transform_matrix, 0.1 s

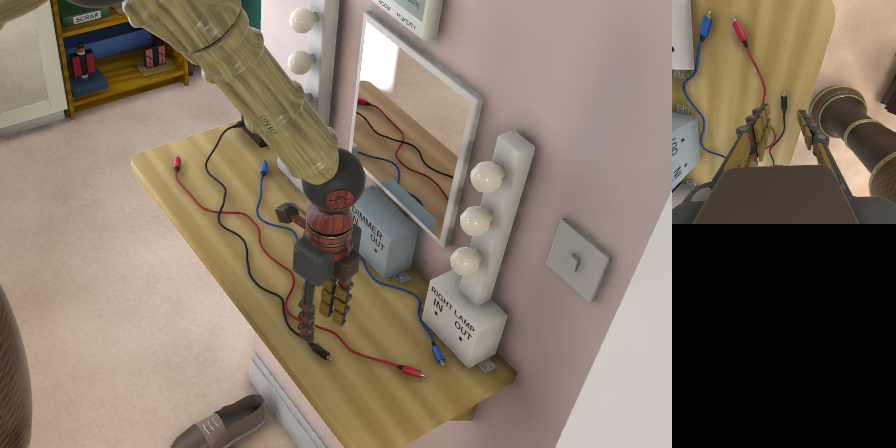R 489 -394 998, 1 0 -100, -100 6 -1, 45. Base. Camera -221 -862 1990, 61 40 -68, 60 -80 8
matrix: -0.061 -0.998 0.006 0.489 -0.998 0.061 0.000 -0.394 0.000 -0.006 -1.000 0.998; gripper: 0.045
base: 0.000 0.000 0.000

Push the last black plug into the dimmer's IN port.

matrix: -0.070 -0.998 0.005 0.488 -0.998 0.070 0.001 -0.393 -0.001 -0.005 -1.000 0.981; gripper: 0.022
